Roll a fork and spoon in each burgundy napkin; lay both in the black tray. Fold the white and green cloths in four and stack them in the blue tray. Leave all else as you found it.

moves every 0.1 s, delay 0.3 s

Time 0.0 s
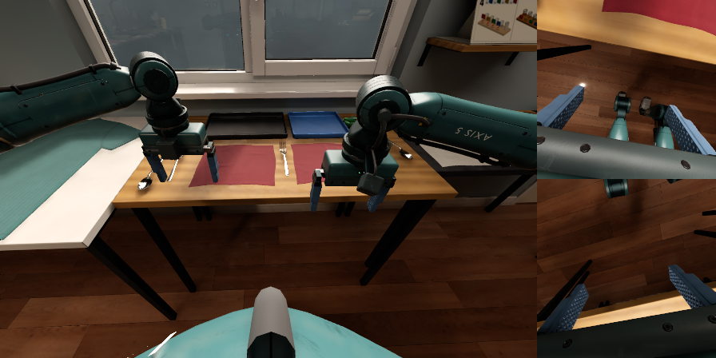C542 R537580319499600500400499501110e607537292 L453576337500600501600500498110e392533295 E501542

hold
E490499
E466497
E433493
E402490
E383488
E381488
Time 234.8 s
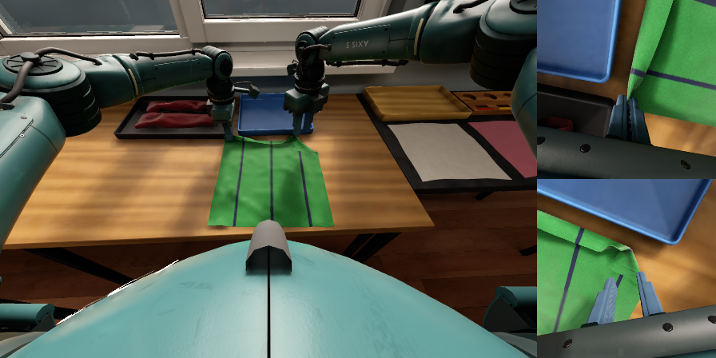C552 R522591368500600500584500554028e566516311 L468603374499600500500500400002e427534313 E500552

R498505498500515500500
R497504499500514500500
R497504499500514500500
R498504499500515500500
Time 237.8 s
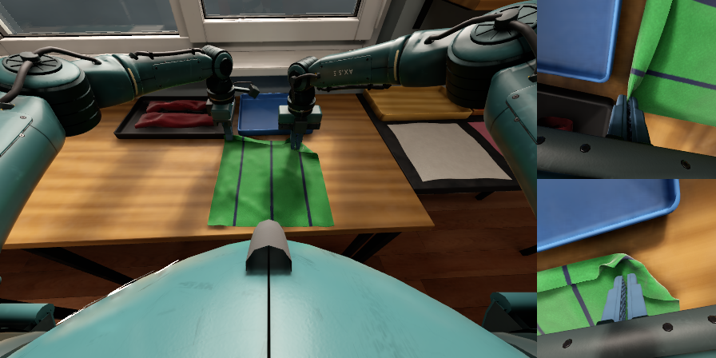C552 R519605367499600500600501500005e564523313 L468603375500600500500500400002e427534313 E500552

R503488500500494499500 L500496499
R503483500500492500500 L500495498
R503484500500490500500 L500495497
R504488500500489500500 L500494498
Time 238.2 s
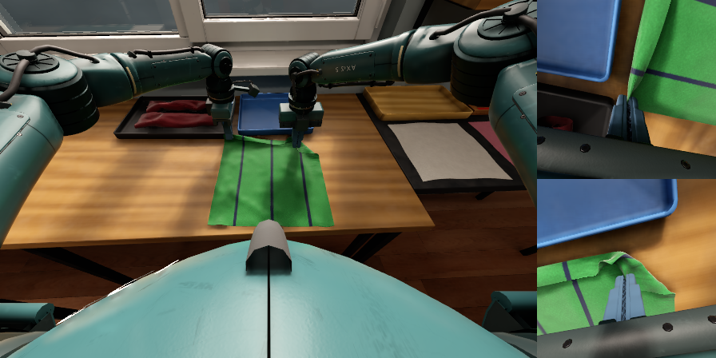C552 R520601366500600500600500507002e565521312 L468601374499600500500500400002e426533313 E500552

R504492499499488500500 L499493498
R504494499499487500500 L500493496
R504495499500486500500 L500493496
R505495499500486500500 L500494496e497494499
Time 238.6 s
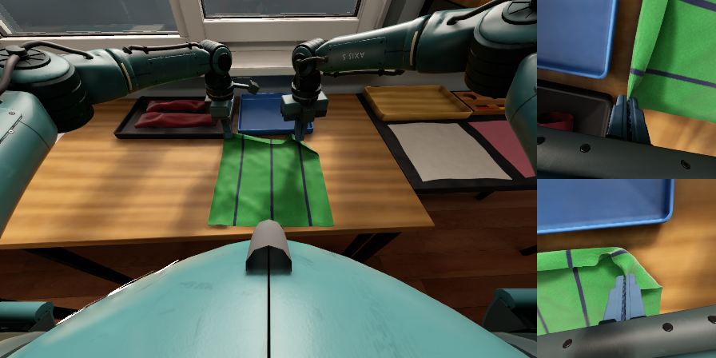C552 R521595366500600500597500523002e567518312 L467599373500600500500500400002e425532312 E500552

R505495499500486500500 L500494496e496493498
R505494500500486501500 L500493496e496493498
R505494499500486501500 L500493495
R504494499500486500500 L500493495
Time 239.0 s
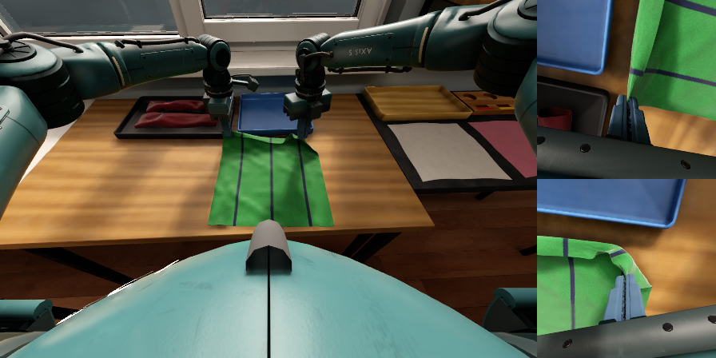C552 R523593366500600500590500543002e570518311 L468596371500600500500500400002e423530312 E500552

R504495499500486500500 L500493496
R505495499499486500500 L500493496
R505495499499486500500 L500494496
R504495498500486500500 L500494496
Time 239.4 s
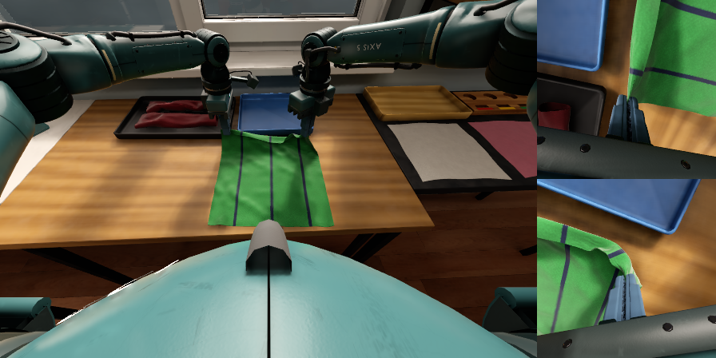C552 R525591366500600500579500562002e573517310 L468593369500600500500500400002e421527311 E500552

R503495498501486499500 L500493495
R504495497501487499500 L500493495
R504496497501487500500 L500493496
R503496497501486500500 L500494495
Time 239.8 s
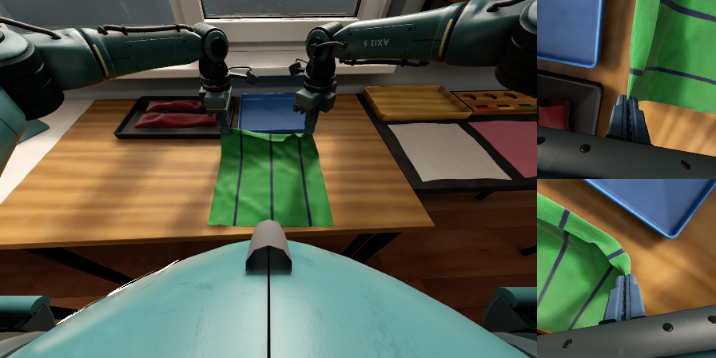C552 R527588365500600501564499577002e575516309 L468590367500600500500500400002e419526311 E500552

R503495497500486500500 L500494495501500500500
R503495497500486500500 L500494495
R504495497501486500500e505494497 L500494495501500499500
R504496497501486499500 L500494495
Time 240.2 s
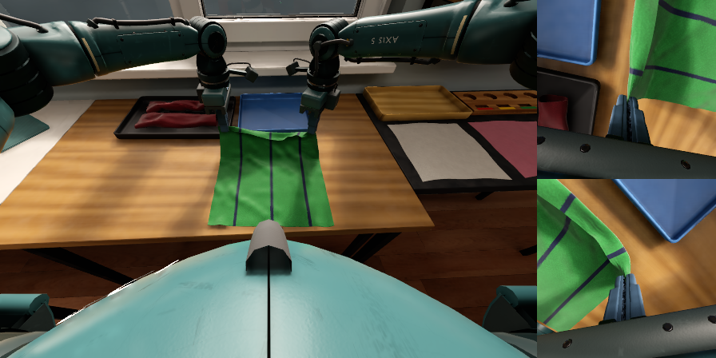C552 R529586363500600502546498589002e578515308 L468587365500600501500501400002e417524310 E500552

R504496497501487499500 L499494495501500500500
R503495497501487500500 L500495495
R503495497500487500500 L500495495501500500500
R503497497500489500500 L500495496501500500500
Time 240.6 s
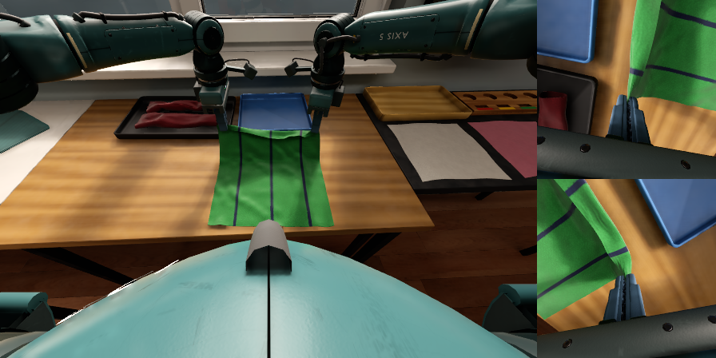C552 R530585362501600504527496596002e580513307 L468584363500600503500503400002e415522308 E500552

R502497498500490500500 L500495497
R502497498501491500500 L500496497
R502498498501493500500 L500497497501500500500
R501498499500495500500 L500498498
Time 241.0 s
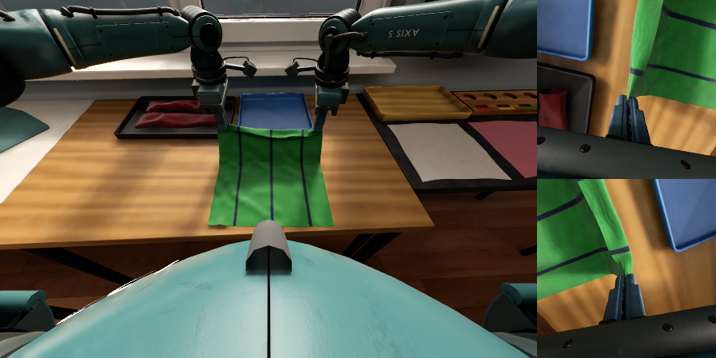C552 R532583361500600504509496599002e583513306 L468582361500600504500504400002e413521308 E500552

R501499500500496500500 L500498499
R501500500
hold
hold
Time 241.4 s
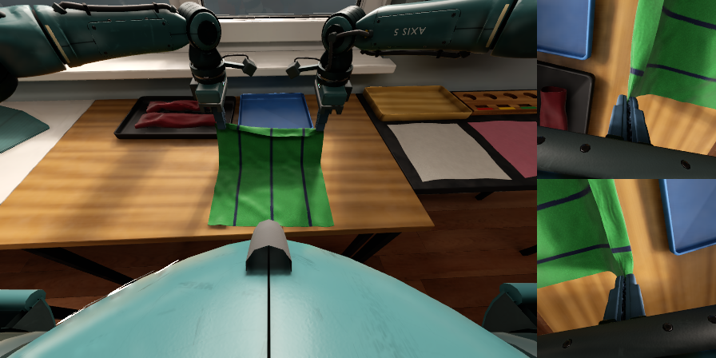C552 R532582360500600505500495600002e584513305 L468581361500600505500505400002e412520307 E500552

R500499497 L500500497
R500498493 L500499493
R500496489501500500500 L499497489501500500500e493492495
R501495487 L499496486e491492494
R501494483501500500500 L499495482501500500500
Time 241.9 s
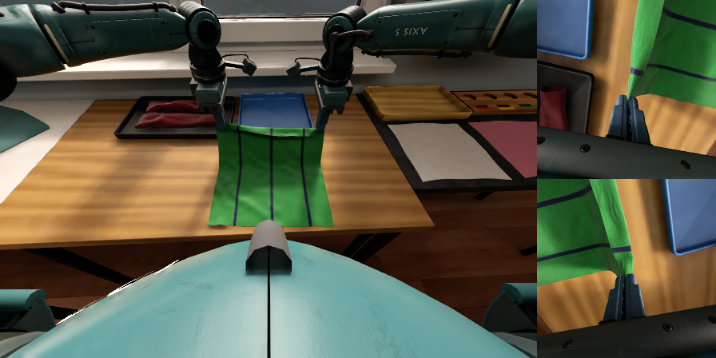C552 R532582359500600505500495600002e585512305 L468581359500600505500505400002e411520307 E500552

R500494480502500500500 L500494480502500500500
R501493478 L500494478502500500500
R501493476501499500500 L500495476501500500500
R500495475502499500500 L499497475501500500500
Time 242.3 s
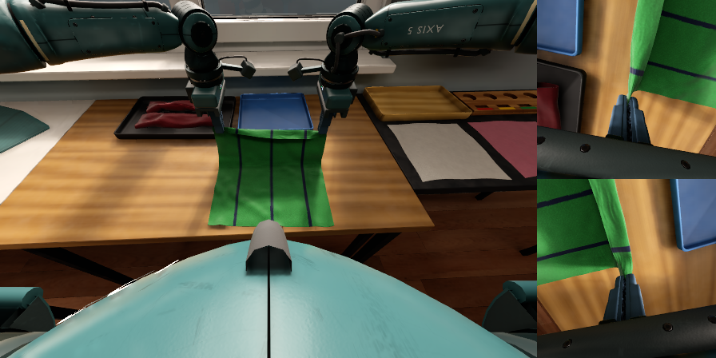C552 R533580353500600507500493600002e590509301 L467579353500600507500507400002e406517303 E500552

R500498475e510491489 L499499475501500500500
R501502476501500500500 L500503475501500500500e492495493
R501505476501500500500 L500506476501500500500
R500507475501500500500 L499507476501500500500
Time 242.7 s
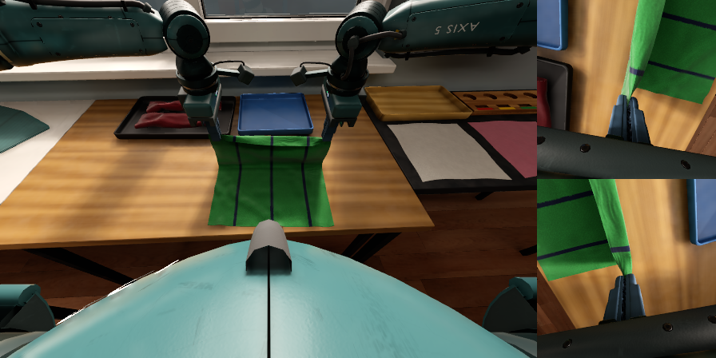C552 R533577342500599511499489599002e595506296 L467577342500599510500510401002e401515300 E500552

R500507475501500500500 L500508475
R500507475501500500500 L500508475501500500500
R500508476501500500500 L500508476
R500510477 L499509477
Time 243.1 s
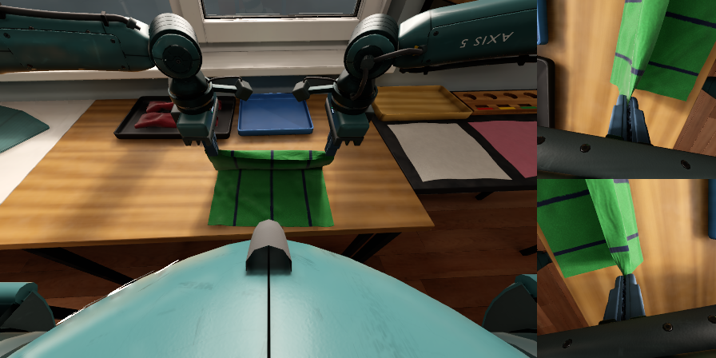C552 R533579331500599512500488599002e599505293 L467580331500599512500512401002e397515297 E500552

R500511477 L499512477
R500513477e501499499 L500513477e499501499
R500514478 L500513478
R500514479 L500514479
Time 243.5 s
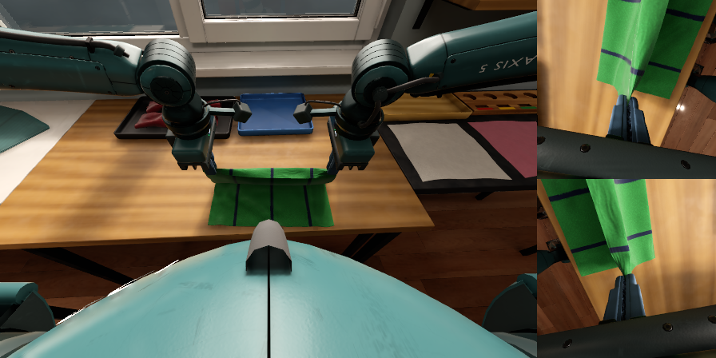C552 R533584319500599514500486599002e601505292 L467584319500599513500513401002e395516296 E500552

R500515479 L500515480
R500515480 L500515481
R500514483 L499515483
R500513486 L499513486
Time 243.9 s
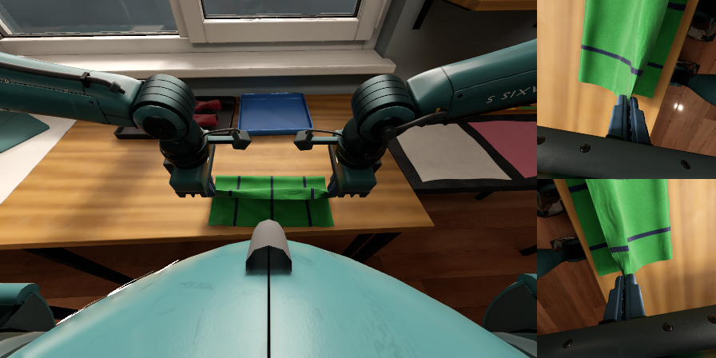C552 R533590311500599514500486599002e601506292 L467590311500599513500513401002e395518296 E500552

R500511489 L500511489
R500508492 L500508492
R500506494 L500506494
R500504496
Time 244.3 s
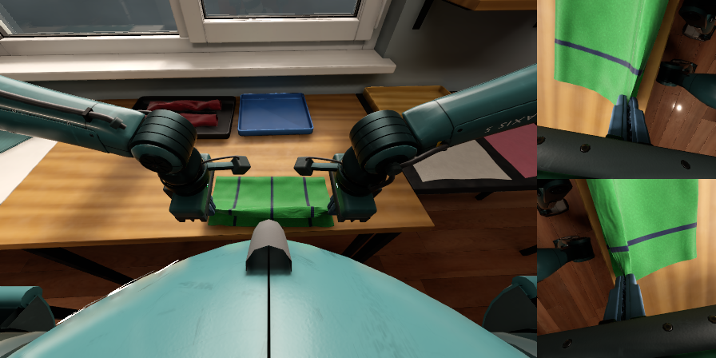C552 R533596304500599513500487599002e600509294 L467596304501599513500513401002e395521297 E500552

L500501499
hold
L500500500501500501500
hold
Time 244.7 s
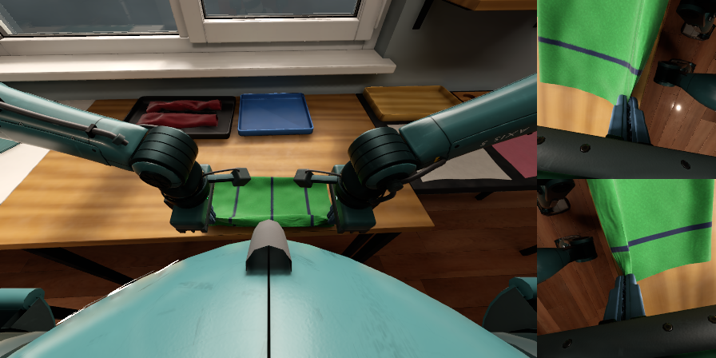C552 R533598301500599513500487599002e600510295 L467598302500599513500513401002e395522298 E500552

hold
R500497502 L500498502
R500495504 L500495504
R501493506e500493496 L500492505
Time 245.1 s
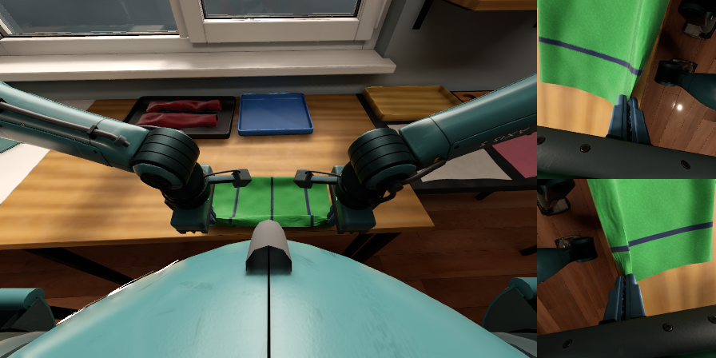C552 R533598302500599513500487599002e600510295 L467598302500599514500514401002e396522298 E500552

R501491507 L500491507
R500489509 L500489509
R500487511 L500486511e497489496
R500485512 L500485512
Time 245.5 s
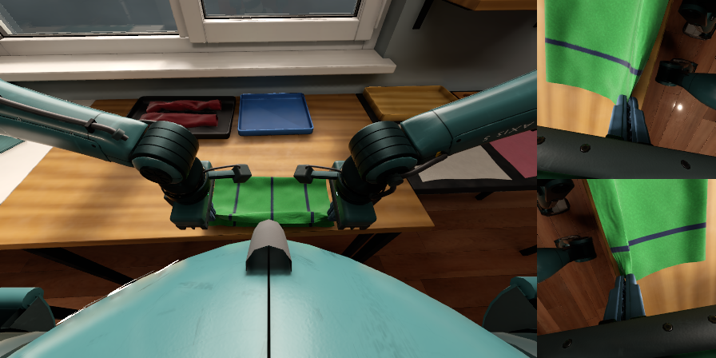C552 R533595304500599513500487599002e600507294 L467596304500599514500514401002e395520297 E500552

R500485513501500500500 L500485513
R500489514 L500489514
R500493515501500499500 L500493515501500500500
R500499517502500499500 L500499518
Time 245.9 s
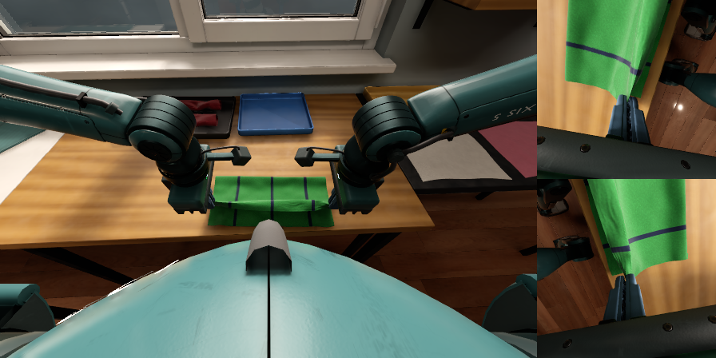C552 R533589308500599514500486599002e602505292 L467590309500599514500514401002e395516296 E500552

R500504519502500500500 L500504519502500500500
R500507517502500500500 L500507516503501500500
R500508511503500500500 L500508511504501500500
R500510501505500500500 L500510502504500499500
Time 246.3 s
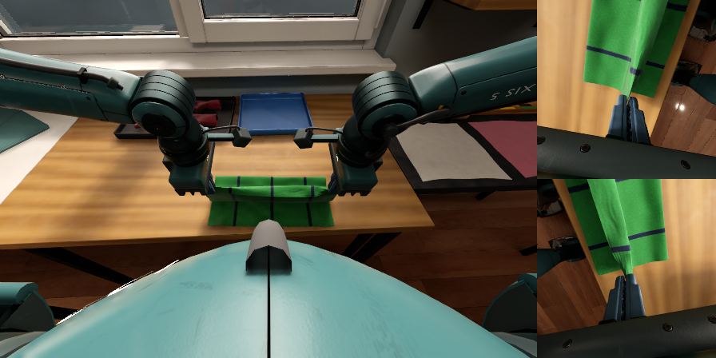C552 R533587315500599516500484599002e601505292 L467587316500599515500515401002e395517296 E500552

R500512492506499500500e499501502 L500512492505500500500
R500513488506499500500e498500502 L500513488506500500500
R500513487506500500500 L500513487507500500500
R500513486506500501500 L500513486506500500500
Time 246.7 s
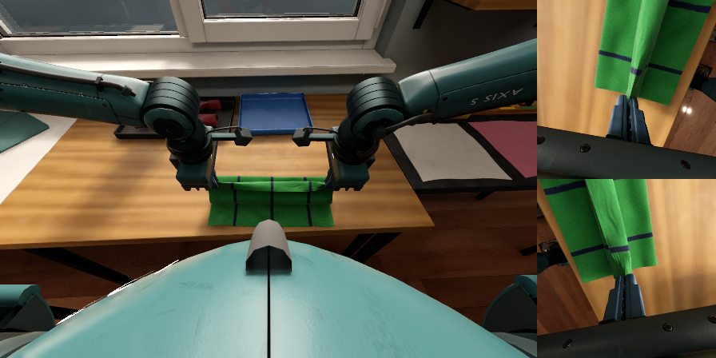C552 R533591318500598521500479598002e600507294 L467592319500598520500520402002e395519297 E500552

R500513486505500500500 L500513486505500500500e504504504
R500512487504500500500 L500513487504500500500
R500512487503500500500 L500512487
R500510489 L500510488501500500500
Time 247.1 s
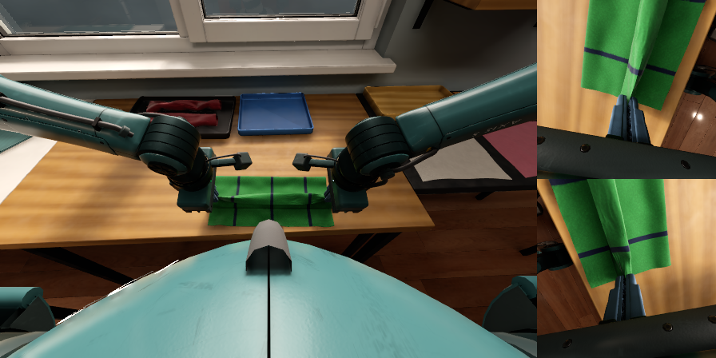C552 R533597313500595530500470595002e599509296 L467597313500596530500530404002e396521298 E500552

R500509491501500500500e499512505 L500508491502500500500
R500507493e502514504 L499507493
R500504495501500500500e503513503 L499505495
R500502498
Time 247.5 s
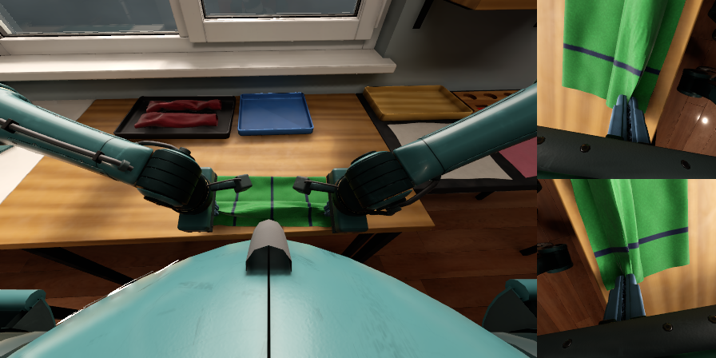C552 R533602307500594533500467594002e597513299 L467602308500594533500533406002e398524300 E500552

hold
hold
R500498501 L500498501
R500495502499500500500 L500495503
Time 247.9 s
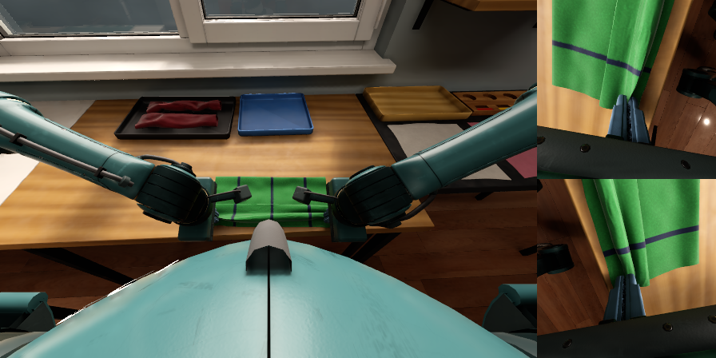C552 R533604306500594534500466594002e598517299 L467605306500594534500534406002e398526301 E500552

R500493504498500500500 L500492504499500500500
R500491505498500500500 L501490504498500500500
R501489505498500500500 L501489505498500500500
R501486506498500500500 L500487506497500500500
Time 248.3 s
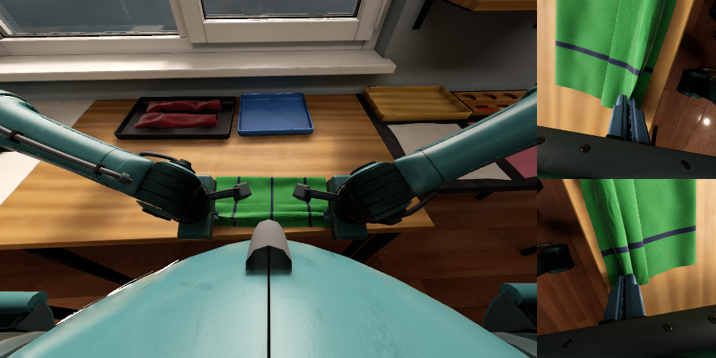C552 R533602307500595533500467595002e599516298 L467603307500594533500533406002e397524300 E500552

R500484507497500500500 L500484507497500500500
R500483508496500500500 L500483508497500500500
R500481510496500500500 L500481510496500501500
R500480512496500499500 L500480512496500501500
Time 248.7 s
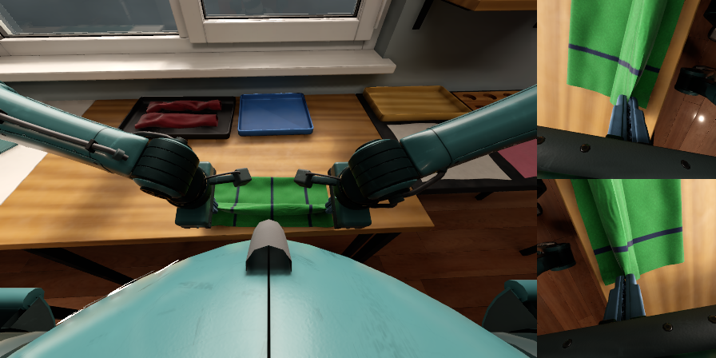C552 R533596309500596529500471596002e601512295 L467597310500596529500529404002e396520298 E500552

R500481515496500499500 L500481515496500500500
R500484517496500500500 L500483517496500499500
R501485519496500500500e499494497 L500484519495500500500
R501485519496500500500e497494498 L501485520496500500500
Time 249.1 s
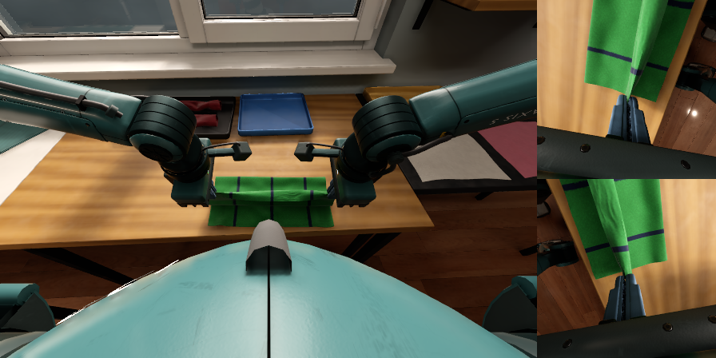C552 R533588314500597523500477597002e602508292 L467588315500597523500523403002e395516296 E500552

R500484520496500500500 L500485520496500500500e505493501
R500484520495500500500 L500484520496500500500
R500485519495500500500 L500484519496500500500
R500486519496500500500 L500486519496500500500
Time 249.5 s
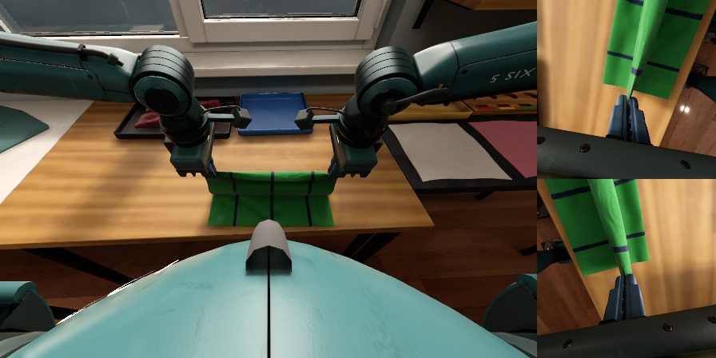C552 R533580323500599516500484599002e602505291 L467581323500599516500516401002e396514296 E500552

R500489521496500499500 L500489521496500500500
R500493522496500499500 L501493522495500500500
R500498523495500500500 L500498523495500500500
R500503524495500500500 L500502524495500500500
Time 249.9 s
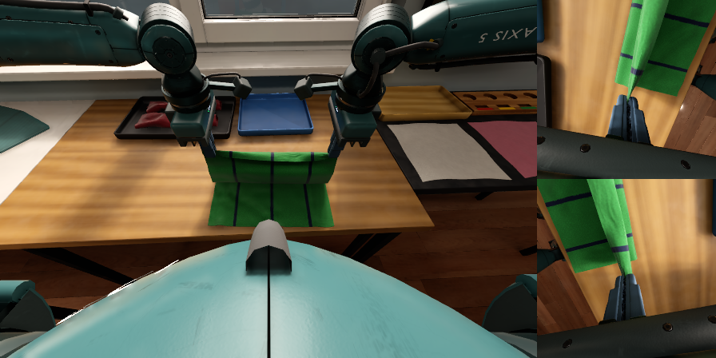C552 R533574332500600509500491600002e599505294 L467574332500600510500510400002e398513297 E500552

R500506522496500500500 L500505522496500500500e513503509
R500509518497500500500 L500509518497500500500
R501514507 L500514508
R500519497 L500519498
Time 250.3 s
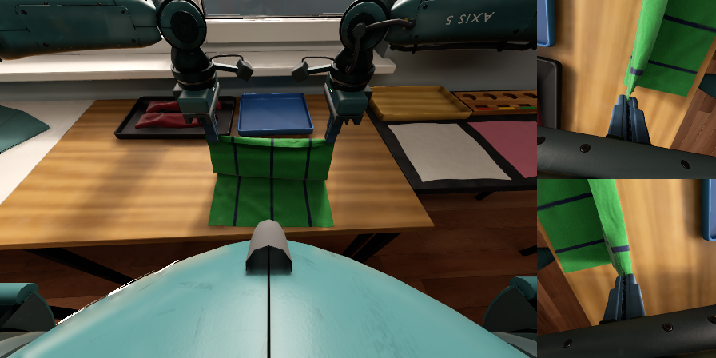C552 R533575342500600502500498600002e594508298 L467575342500600502500502400002e404514301 E500552

R500518488502500500500 L500518488502500500500
R500515481503500500500 L500514481503500500500
R500512478504500500500e509497493 L500512477503500500500
R500511478504500500500e508496493 L499513477503500500500
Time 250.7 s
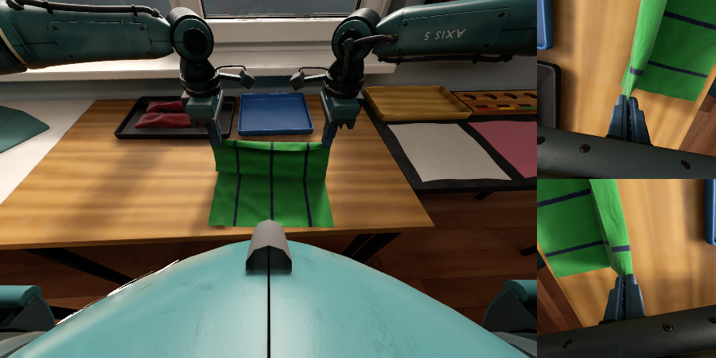C552 R533582341500600502500498600002e594511300 L467582342500600502500502400002e404517302 E500552

R500512478503500500500e508499494 L500513478503500500500
R500512478503500500500e507500495 L500512478503500500500e493499495
R500512478503500501500e505500496 L500512478504500500500
R500512478503500501500e506501496 L500512478504500500500
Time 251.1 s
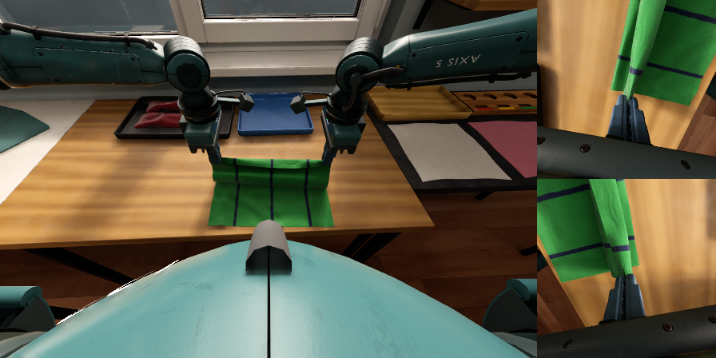C552 R533587332500600508500492600002e598510297 L468588332500600507500507400002e399518300 E500552

R500512479504500500500 L499512479503500500500
R500512479504500500500 L500512480503500500500
R500511480503500500500 L500511481503500500500
R500510483503500500500 L500510482504500500500
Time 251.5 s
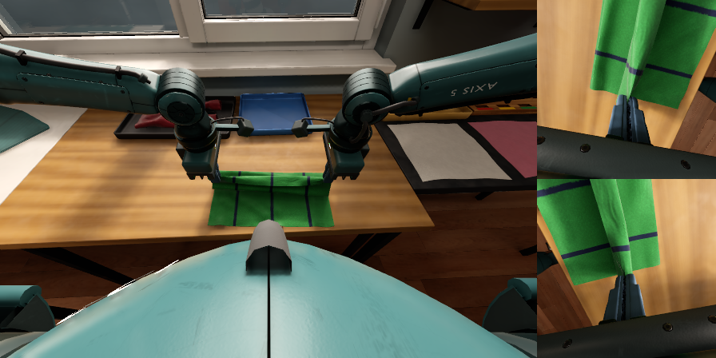C552 R533593322500599513500487599002e600510295 L467593323500599513500513401002e397519298 E500552

R500509485503500500500 L499509485504500500500
R500508487504500500500 L499508487504500500500
R500507490504500500500 L500507489503500500500
R500506491503500500500 L500506491502500500500
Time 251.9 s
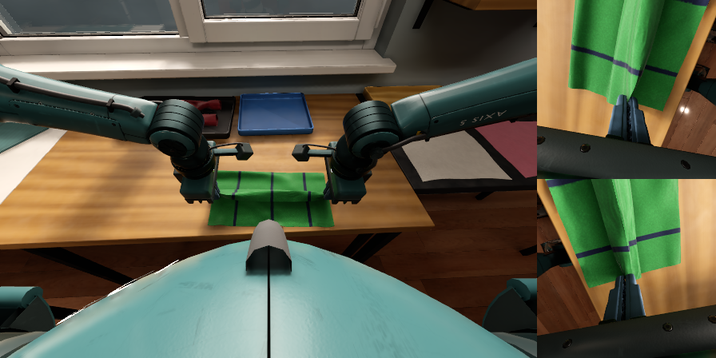C552 R533598314500598519500481598002e601512295 L467598314500598520500520402002e396520298 E500552

R500504493502500500500 L500504493502500500500
R500503494 L500503495502500500500
R500502497501500500500 L500502497
hold
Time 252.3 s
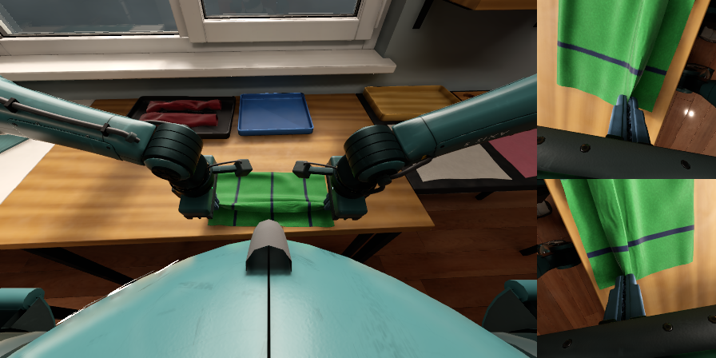C552 R533600310499597523500477597002e600513296 L467600311500597523500523403002e396522298 E500552

hold
R500502498501500500500 L500502498501500500500
R500503495502500500500 L500503496502500500500
R500504494503500500500e496499503 L500504494503500500500
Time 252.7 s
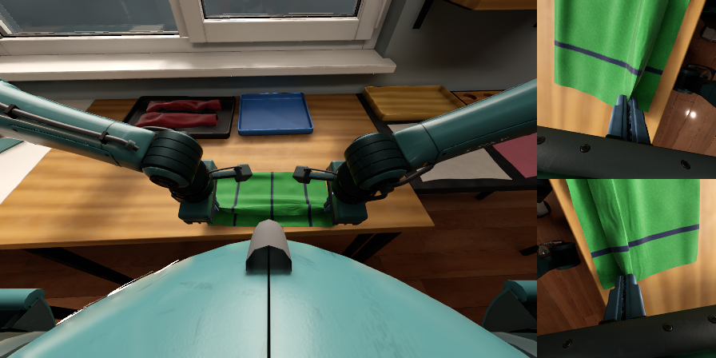C552 R533600310499597524500476597002e600513296 L467601310500597524500524403002e396522299 E500552

R500504493 L500505493503500500500
R500504494502500500500 L500505493503500500500
R500504495502500500500 L500504494
R500503496
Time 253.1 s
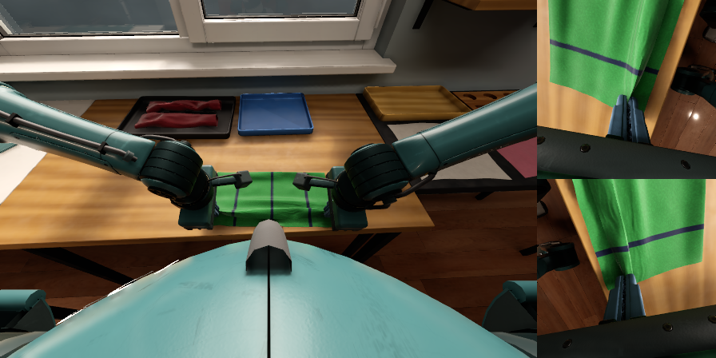C552 R533602307500596527500473596002e599514297 L467603308500596527500527404002e397524299 E500552

hold
hold
L500500500501500500500
hold
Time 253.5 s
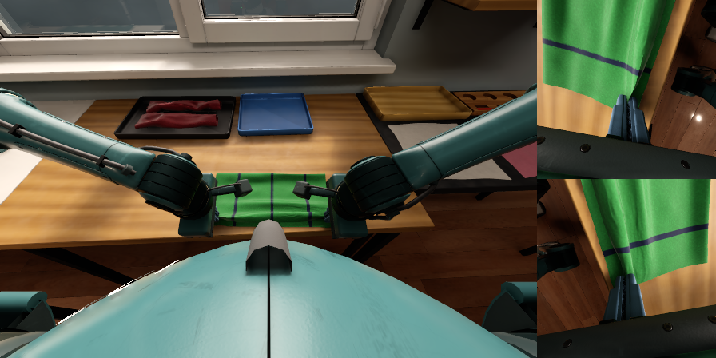C552 R533604306500596529500471596002e599515298 L467604306500596529500529404002e397525300 E500552

hold
R500499500499500500512 L500499499498501501512
R500499499497500500500 L500499498496500500500
R500499499
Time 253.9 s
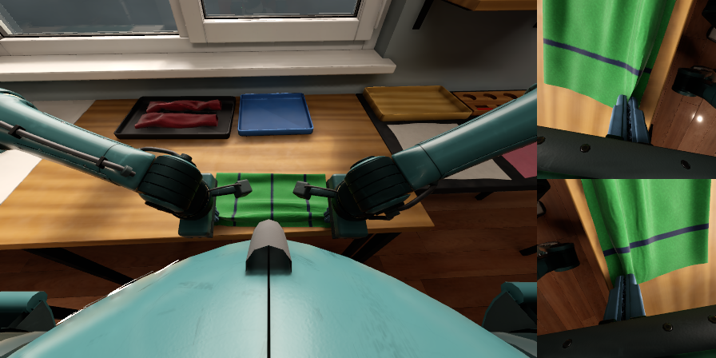C552 R533604306500596529500471596002e599515298 L467604306500596529501529404002e397525300 E500552

L500500500499500500500
hold
hold
hold
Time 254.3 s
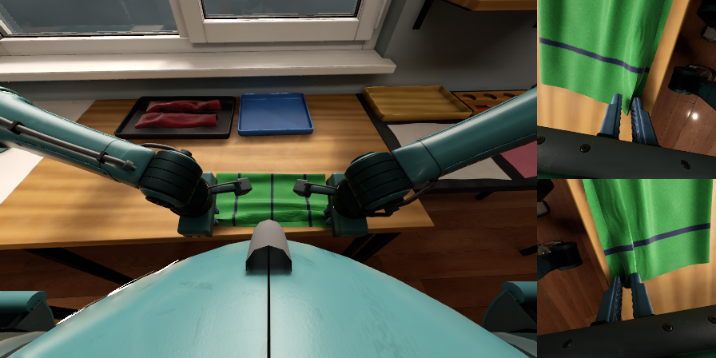C552 R533603305500596526500474597014e599515298 L467604306500597526500526403014e397524300 E500552

R500501498498500500500 L500500498499500500500
R500501496497500500500 L500501496497500500500
R500502494495500500500 L500502494495500500500e501497500
R500502492493500500500 L500502493494500500500
R501502490492500499500 L500502490493500500500
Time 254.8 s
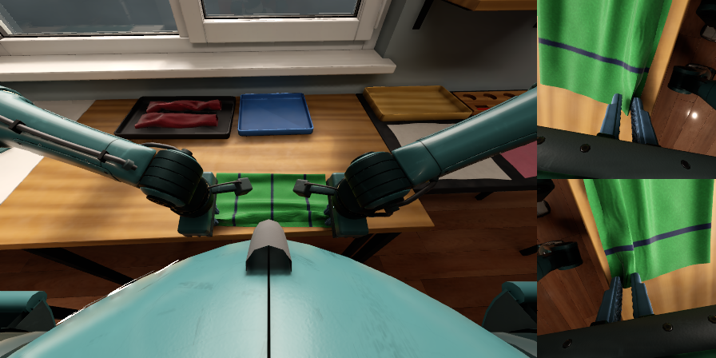C552 R533603305500597524500476597014e599515298 L467604305500597524500524403014e397524300 E500552

R501502488492500499500 L500502488492500500500
R500502486492500500500 L499501486491500500500
R500500486492500500500 L500499485491500500500
R500492490493500500500 L500493490493500500500
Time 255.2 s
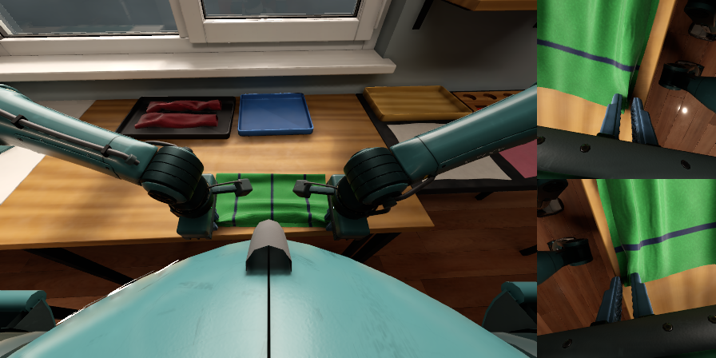C552 R533604301500599514500486599014e599515298 L467605301500599515500515401014e397524300 E500552

R500485496495500500500 L500486496495500500500
R500481502496500500500 L500481502497500500500
R500480506497500500500e504488492 L500479507497500500500
R500482513e502489493 L500482513
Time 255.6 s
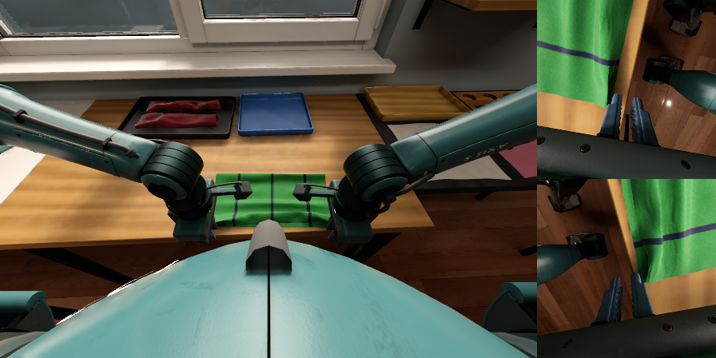C552 R533602296500600503500497600014e601514296 L467603296500600503500503400014e396523298 E500552

R500485518 L500486518
R500488519 L500488519
R500490517 L500489517
R500492513 L500491513
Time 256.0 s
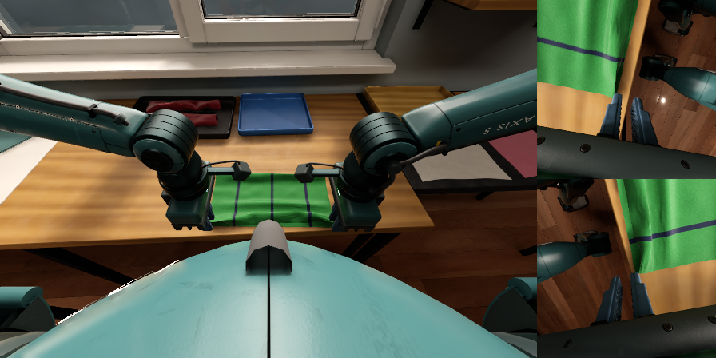C552 R533593301500600500500500600014e602509293 L467593302500600500500500400014e395519297 E500552

R500494509 L500494509
R500497505
L500500501
hold
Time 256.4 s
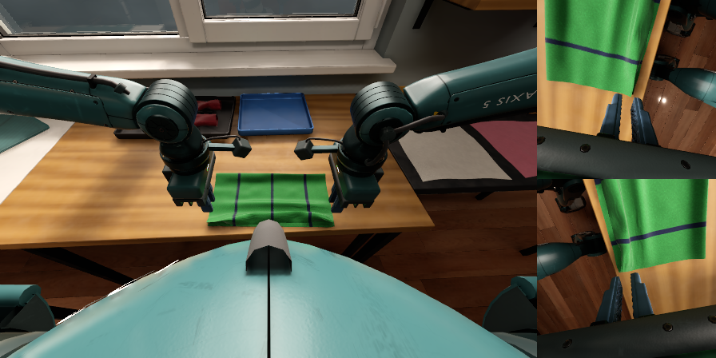C552 R533589306500600500500500600014e602509293 L467590307500600499500499400014e395518296 E500552

L500500500
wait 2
R498502500500500500493 L502501500500500500493
R496504500 L505503500e507497504
R495505501 L508505500
R493507501 L510506501
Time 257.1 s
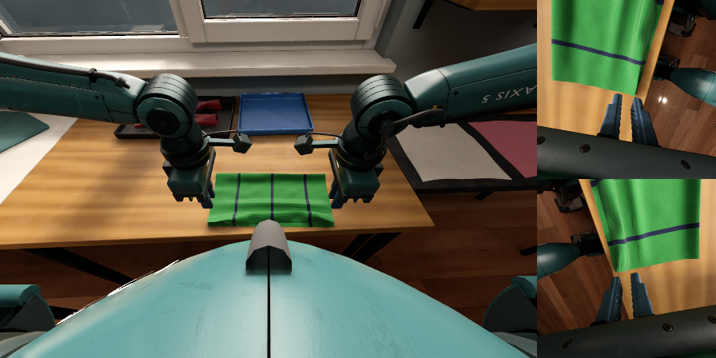C552 R533589307500600500500500600014e602509293 L467589308500600500500500400013e395518297 E500552

R490510500 L512507501
R489511500 L515508501
R488512501 L517510500
R487513501 L518511500
